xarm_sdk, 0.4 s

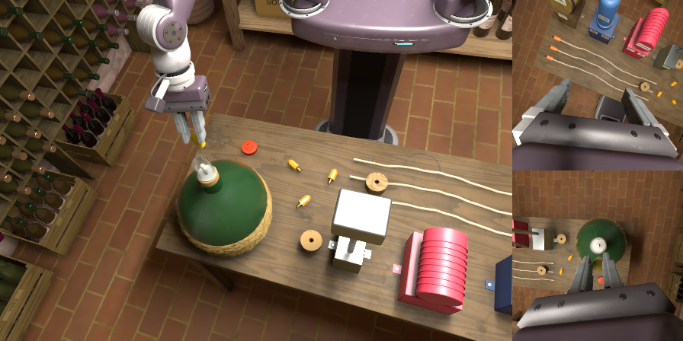R 533 -330 412, 31 7 -95, 18 -98 -1, 22. L 307 394 408, 36 6 -93, 17 -99 0, 94. Base. Camera 895 -21 1037, -43 -23 -88, -24 96 -13
right.set_servo_cartesian([532.8, -329.6, 411.7, -179.2, -18.7, 10.0])
right.set_gripper_position(196)
left.set_servo_cartesian([307.5, 393.8, 407.8, 179.9, -21.5, 9.8])
left.set_gripper_position(850)
base.move(0.0, 0.0, 0.0)

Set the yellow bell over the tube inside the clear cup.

right.set_servo_cartesian([562.3, -323.7, 401.0, -179.2, -18.6, 9.5])
right.set_gripper_position(181)
left.set_servo_cartesian([307.7, 393.8, 407.8, 179.9, -21.5, 9.8])
base.move(0.1, 0.0, 0.0)
